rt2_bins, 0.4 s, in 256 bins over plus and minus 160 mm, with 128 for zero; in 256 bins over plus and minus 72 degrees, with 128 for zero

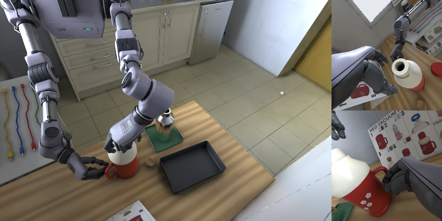R 693 107 87, -10 90 -42, 99 11 0, 0, tips 15 39 124, 21 54 125, 5 52 125, -11 40 66, -27 38 60. L 701 203 253, 0 0 -100, -23 97 0, 73, tips 15 -3 124, 24 -90 125, 5 -90 125, -11 -40 66, -27 -37 60. Base. Camera 1031 241 776, -65 18 -74, 19 98 7

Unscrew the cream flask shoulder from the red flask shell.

0 128 128 128 128 128 128 255 129 141 123 127 122 126 128 122 125 128 128 126 128 128 126 106 112 128 129 128 105 61 128 128 128 128 128 128 128 128 128 128 128 128 128 128 128 128 128 128
